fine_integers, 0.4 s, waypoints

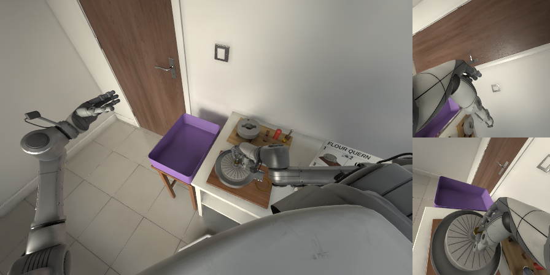R 409 -321 143, 7 14 -99, 99 11 8, 15, tips 16 28 122, 18 73 124, 7 48 74, -11 45 65. L 676 95 445, 0 -99 17, -96 5 29, 104, tips 9 10 133, 25 -112 135, 7 -113 135, -11 -113 131. Camera 123 -32 816, 56 -25 -79, -41 -91 0
40878,-32126,14264,-20584,-23081,-2257,1548,1604,2834,12202,1774,7255,12355,711,4750,7371,-1103,4537,6513,67556,9498,44516,11882,-8854,10470,10370,877,988,13310,2492,-11248,13484,653,-11252,13532,-1134,-11321,13129

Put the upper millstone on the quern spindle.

40761,-32397,21259,-20510,-23204,-2281,1982,1575,2518,12203,1747,7539,12322,711,4734,7927,-1100,4356,7101,67572,9496,44505,11884,-8854,10469,10370,877,987,13311,2493,-11248,13484,653,-11251,13532,-1134,-11321,13129
